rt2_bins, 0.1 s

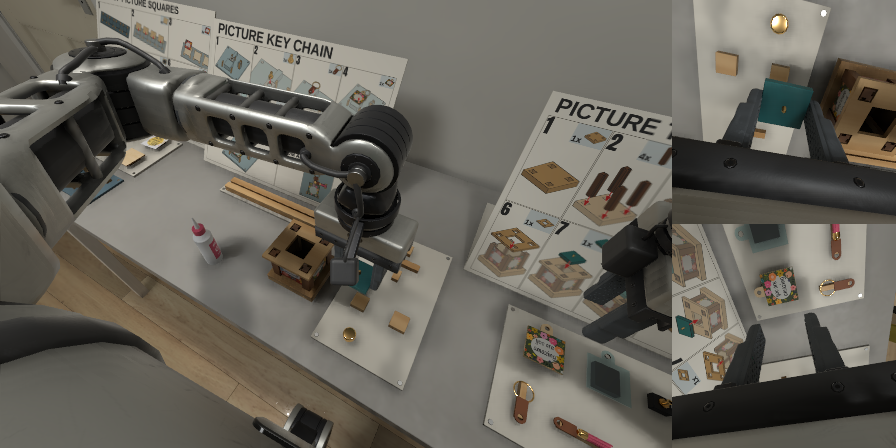R 360 -175 141, 0 1 -100, -100 8 0, 40. L 325 96 89, 0 -1 -100, 10 100 -1, 42. Base. Head 25 50. Camera 110 33 461, 58 27 -77, 42 -91 0

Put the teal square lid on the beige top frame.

0 128 128 128 128 128 128 162 131 146 130 128 128 128 171 128 128 128 128 128
